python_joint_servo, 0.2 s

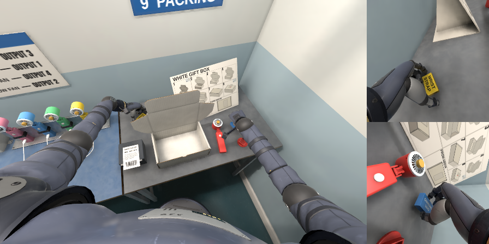R joints 25 20 -37 71 -2 -44 0, 634 -229 841, 27 -46 -85, 86 50 0, 20, tips 15 21 124, 16 70 125, 6 43 69, -10 40 61, -21 40 55. L joints 37 30 -26 35 81 -51 -54, 604 358 816, -10 -19 -98, -90 44 1, 57, tips 15 2 124, 15 -96 125, 6 -44 75, -10 -40 66, -21 -39 60. Torso joints 850. Base. Head 9 56. Camera 121 11 1549, 55 9 -83, 16 -99 0
right.servo_j([0.434, 0.345, -0.640, 1.242, -0.036, -0.766, -0.002])
right.gripper.move(0.020)
right.move_thumb(0.015, 0.021, 0.124)
right.move_index(0.016, 0.070, 0.125)
right.move_middle(0.006, 0.043, 0.069)
right.move_ring(-0.010, 0.040, 0.061)
right.move_little(-0.021, 0.040, 0.055)
left.servo_j([0.646, 0.521, -0.453, 0.609, 1.420, -0.893, -0.947])
left.gripper.move(0.057)
left.move_thumb(0.015, 0.002, 0.124)
left.move_index(0.015, -0.096, 0.125)
left.move_middle(0.006, -0.044, 0.075)
left.move_ring(-0.010, -0.040, 0.066)
left.move_little(-0.021, -0.039, 0.060)
torso.move(0.850)
base.move(0.000, 0.000, 0.000)
head.move(0.158, 0.978)

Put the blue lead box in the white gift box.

right.servo_j([0.417, 0.436, -0.677, 1.460, 0.107, -0.857, -0.117])
right.gripper.move(0.005)
right.move_thumb(0.017, 0.049, 0.117)
right.move_index(0.019, 0.045, 0.118)
right.move_middle(0.006, 0.043, 0.066)
right.move_ring(-0.010, 0.040, 0.058)
right.move_little(-0.021, 0.040, 0.053)
left.servo_j([0.644, 0.523, -0.453, 0.614, 1.419, -0.892, -0.944])
left.gripper.move(0.056)
left.move_index(0.016, -0.096, 0.125)
head.move(0.155, 0.977)
